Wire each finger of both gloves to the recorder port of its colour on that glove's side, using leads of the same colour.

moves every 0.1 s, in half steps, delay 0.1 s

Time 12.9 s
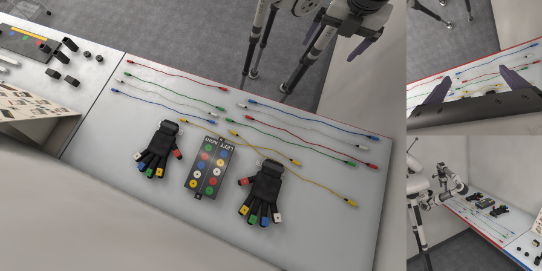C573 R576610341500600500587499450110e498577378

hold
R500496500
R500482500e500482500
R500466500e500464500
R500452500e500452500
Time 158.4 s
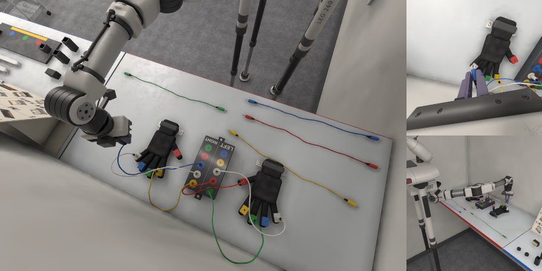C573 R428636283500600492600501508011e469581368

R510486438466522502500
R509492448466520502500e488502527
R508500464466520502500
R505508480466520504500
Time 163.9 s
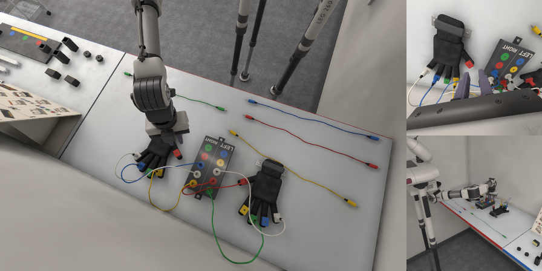C573 R469643286503598482599500517021e465575387

R585502513532474508500e522472439
R583500511530474508500e524472437
R583500511527474510500e528474436
R585500513529474510500e528484434
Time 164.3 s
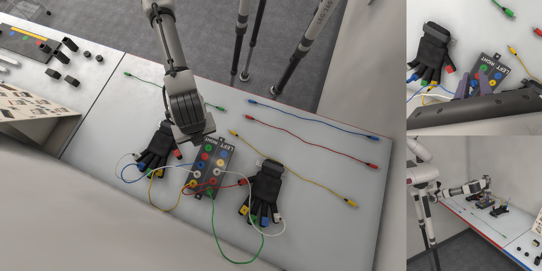C573 R486643288499600503594500535021e469570375

R585500511529476512500e526506429
R583498511527476514500e526514429
R583500511525474516500e534506428
R583500511525474516500e545494425
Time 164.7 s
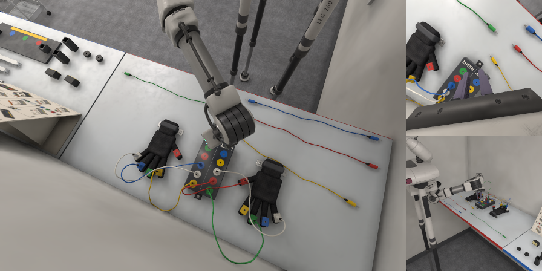C573 R504643291487597521586500551021e475570362

R582504509525476518500e553494421
R576510509525476518500e557496423
R562518508523476517500e558496429
R548528507521476517500e556504435
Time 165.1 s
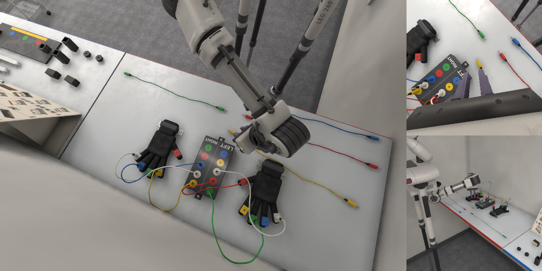C573 R520645293471589534576500565021e485569346

R532546504519478519500e550518441
R518560501517480517500e543532447
R504556498513484515500
R500542498507488510500
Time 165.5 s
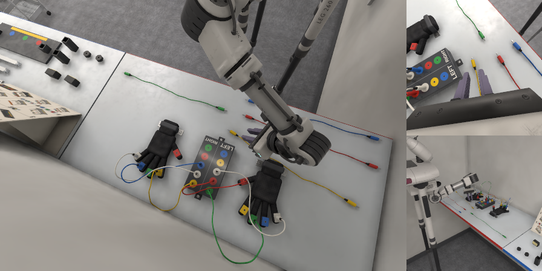C573 R526654294454580539565500576021e496572334

R500524500504492506500
R500514500
hold
R500502500500500500500
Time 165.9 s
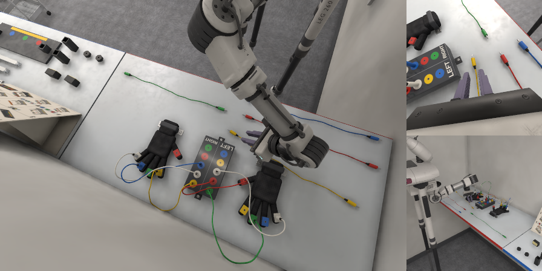C573 R525659294449577539561500579021e499576330

hold
hold
R485508511504498506500
R473516522509498511500
R464524528511496513500
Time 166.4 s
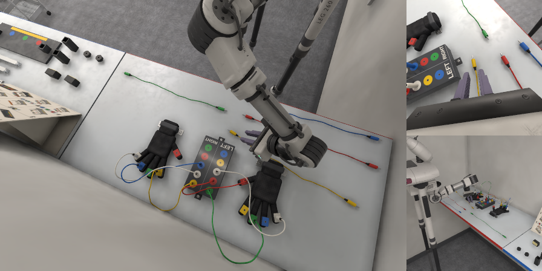C573 R524660295447575540561500579021e499576330

R464528528509496513500e500508498
R471530522507496510500e498514498
R479528515506498506500e500516496
R487528509
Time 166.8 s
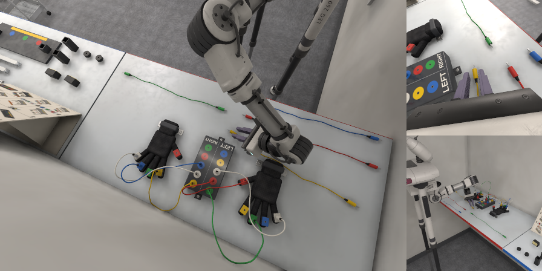C573 R517666300440568543559500581021e498579330

R492526505
R496516504
hold
hold
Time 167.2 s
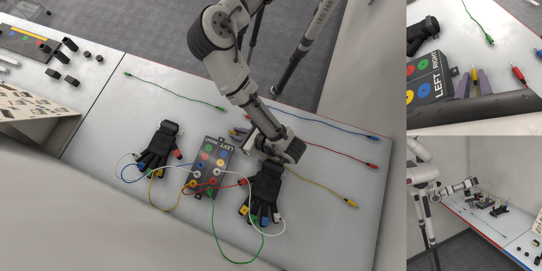C573 R516670301440567544559500581021e498582329

R500502500500500500479
hold
hold
hold
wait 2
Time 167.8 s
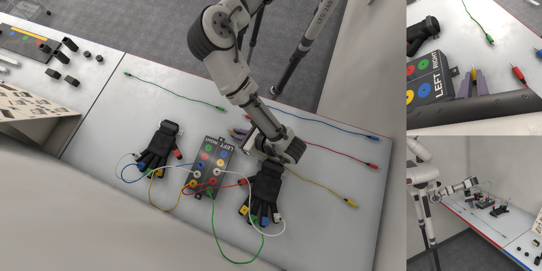C573 R516670301440567544559500581011e498582329

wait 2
R500476500494504494500
R500450500491510487500
R498424498485514481500e463440550
R496416496481518477500e460436560
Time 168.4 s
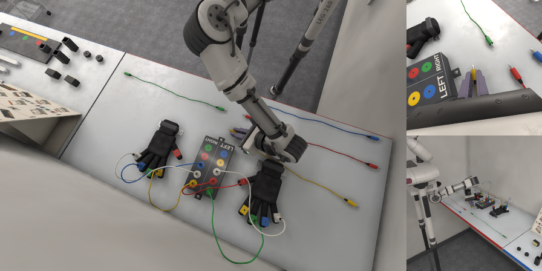C573 R516665301444571543561500579010e495579332

R495418490478520475500e456444567
R491428485476520474500e460456566
R489440481475518476500
R487450477475520476500
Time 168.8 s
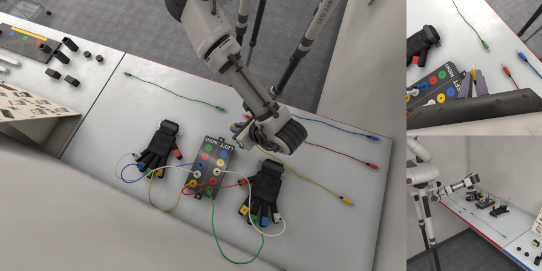C573 R515649299462585537571500571010e487567345

R486458473473520476500
R486462471473520478500e463508554
R486466471471518480500e459528552
R486472471471518480500e463528550
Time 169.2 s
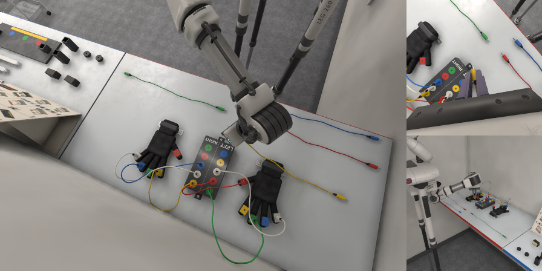C573 R512639294481595524580500560010e480565356

R486478473469518480500e469518550
R486482473469520482500e473514550
R488490473469520482500e475518549
R488496471469518484500
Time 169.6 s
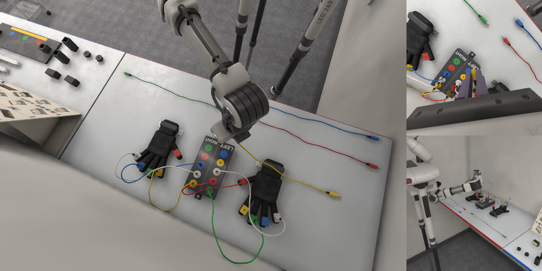C573 R509634289497600505587500549010e473569367

R488502471467518484500
R488506471467518486500
R488510473467518488500
R488512471467518488500
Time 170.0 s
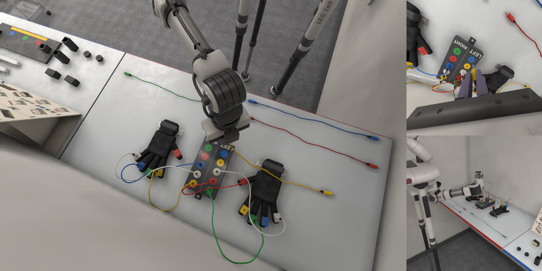C573 R506634283507598483593500537010e468575376

R488514471467518488500e483534545
R488512471465518490500
R488516473464518492500
R489526475464518494500
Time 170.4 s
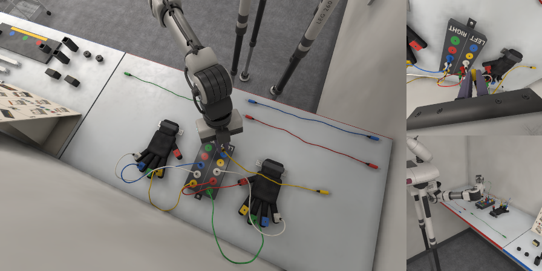C573 R504636277511591459597500525010e465582385

R493546478466518494500
R497562484468516496500
R500562492478512497500e495556518
R502548496e500538508
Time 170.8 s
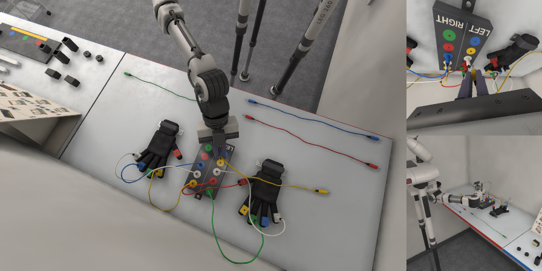C573 R502645272508578438599500513010e462594392

R500530498e500520500
R500516500500500500500e500514502
Re500502500
hold
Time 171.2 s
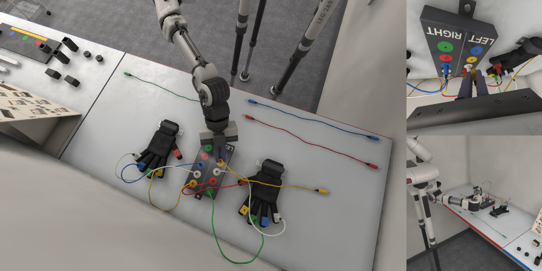C573 R502652272507575434599499510010e462600393

hold
R500500500
hold
hold
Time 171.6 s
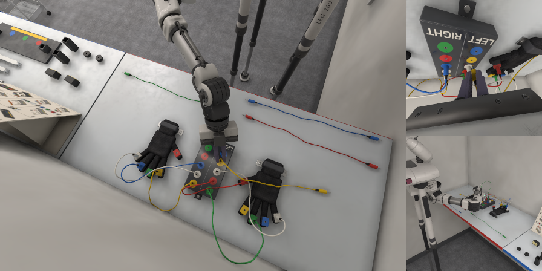C573 R502652272507575434599499510010e462599393

R500508500498500500500
R500516498496500500500
R500518498
R500512500
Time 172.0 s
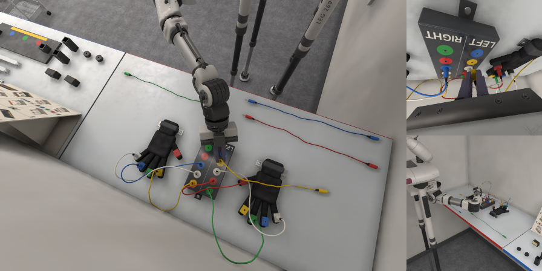C573 R502654272507574433600499510010e462601393

R498512500
R500518500
R500524500
R502530500
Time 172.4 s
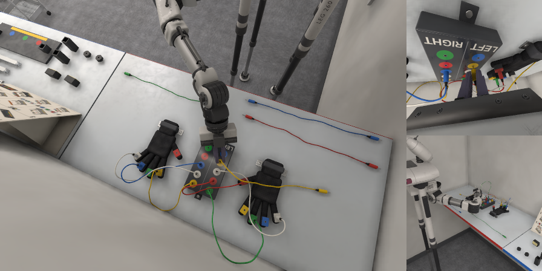C573 R502657272507573433600500510010e463603393

R502536500
R502540500
R502538500
hold
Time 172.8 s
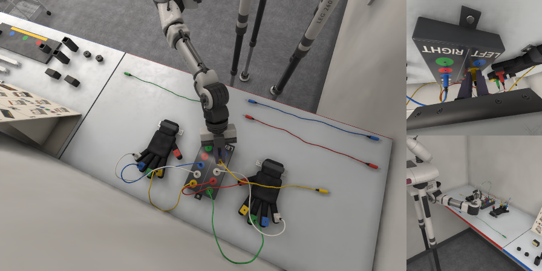C573 R502659272507572431600500510011e463607394

R500518502
R500508500e499482490
R502504500
hold
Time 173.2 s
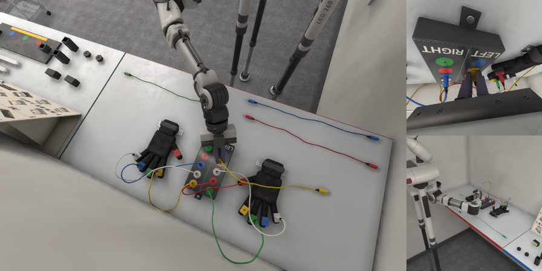C573 R502659272507573432599500510010e463607394

hold
hold
R502504502502500500510
hold
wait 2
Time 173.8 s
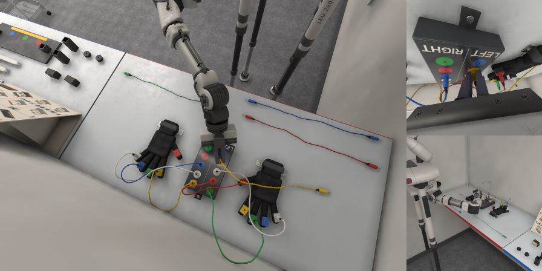C573 R502659272506573432600500510011e463605393

R500502500
hold
R498488506502504500500
R497468520506508500500
R498446536512516501500
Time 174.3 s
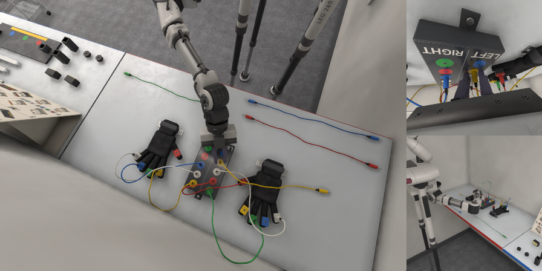C573 R502659272506574433600500509020e463605393

R503430544518524501500
R514432537520530499500e501428480
R529452520522532499500
R542474499524532497500
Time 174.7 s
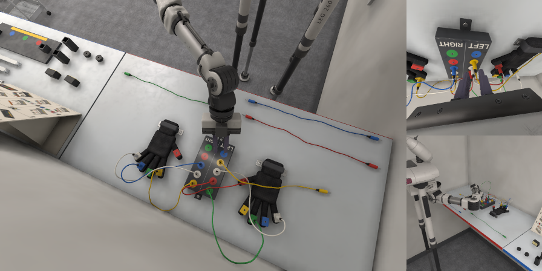C573 R503647280497581441600500494020e462594394

R551488483526530496500
R553496477524532495500e529468392
R557500477524532493500e535476394
R557500477522532493500e538480402
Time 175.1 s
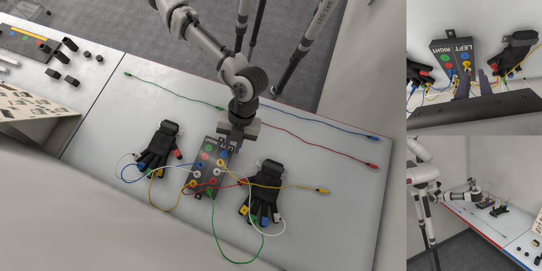C573 R512643278488590458596500472020e466586375

R558500475523530491500
R556498475523530489500
R558498475521532487500
R558500475521532487500
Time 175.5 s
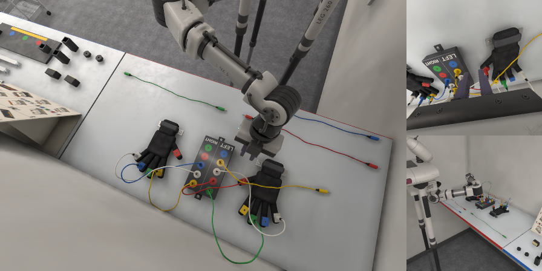C573 R524643273486596476588500452020e474583356

R558500475519532485500e546504433
R556500475519532485500e544502443
R556498475517530483500
R558500473515530483500
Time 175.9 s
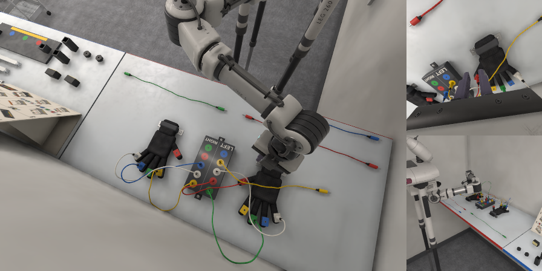C573 R536643268493599493575500433020e484584343

R558500473515532481500
R558498475515532481500
R556498475513532481500
R558500473511530479500e530516474
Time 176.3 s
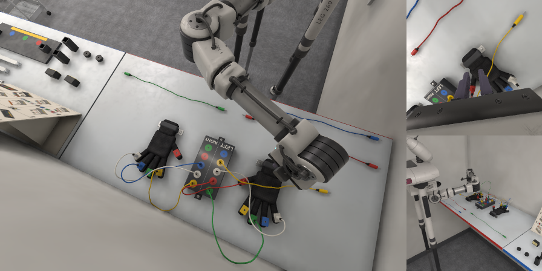C573 R548643263506600505558501419020e492589333

R558500473509530479500
R556500473509532479500
R556498475509532477500
R556500475507532476500
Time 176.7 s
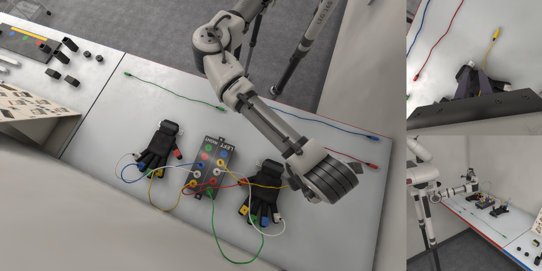C573 R559643258522597510539500408020e498592328

R556500473505532476500
R554504475503530476500e508522495
R547510479501530476500
R537520482501528476500
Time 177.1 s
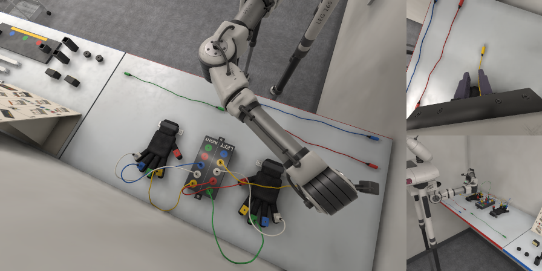C573 R571643253540591508518501402020e501598325

R527532486501528478500
R519542491499528478500
R510552497497526480500
R502552498497522482500
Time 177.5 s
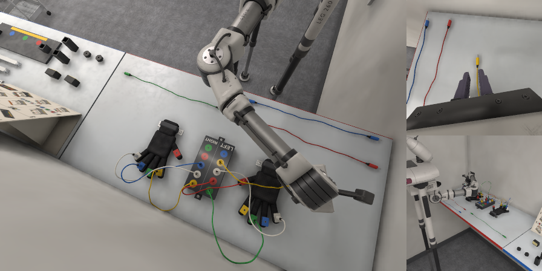C573 R577648250555584499498500400020e499606328

R500544498499516486500
R500530500499512490500e487524517
R500516500
R500506500500502498500
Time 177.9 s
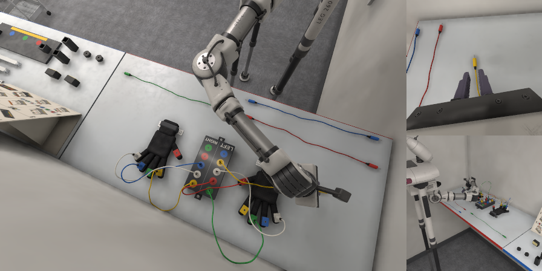C573 R577657249563577491485500401020e495616333

R502502500
hold
hold
hold
R514506497498504494500
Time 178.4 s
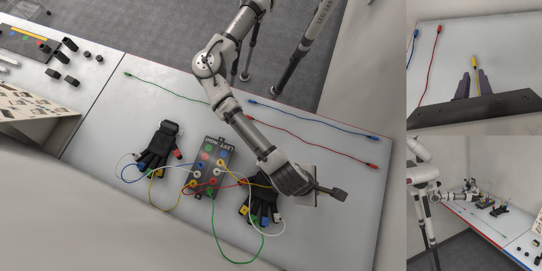C573 R577658250563577490485500401020e495616333

R530514496497508486500
R542522495497508482500
R543526493495508482500
R539530492495506486500
